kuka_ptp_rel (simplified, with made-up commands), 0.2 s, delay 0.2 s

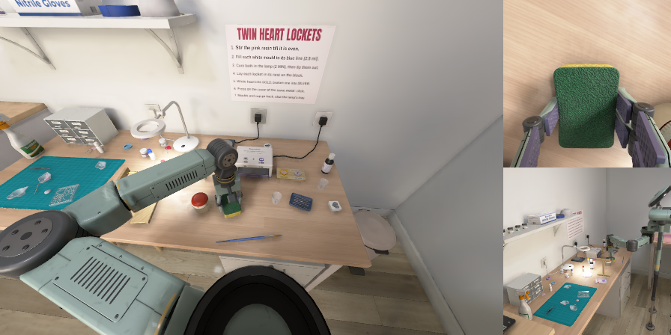R joints -81 93 91 127 88 88 111, 590 114 25, 0 0 -100, -38 92 0, 60. Torso joints 596. Base. Head 4 45. Camera 237 6 578, 70 5 -71, 7 -100 0

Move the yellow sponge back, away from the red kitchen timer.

PTP_REL {A1 2.46, A2 0.29, A3 -0.37, A4 -1.85, A5 -0.52, A6 0.22, A7 -0.62}
GRIP(59.4)
